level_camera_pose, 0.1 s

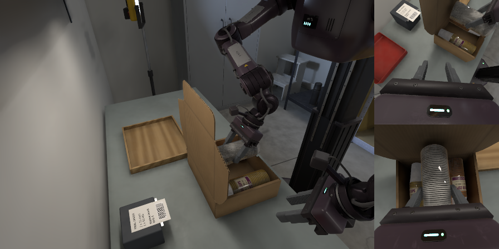R 123 514 561, -50 85 -17, -33 0 94, 70. L 198 432 282, -45 79 42, 68 0 73, 45. Base. Camera 647, -4 56 82, 100 6 0
R531628390450585483467500594070 L550608320455579542568500573045 B500500500

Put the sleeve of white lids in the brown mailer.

R528633389450585483467500594065
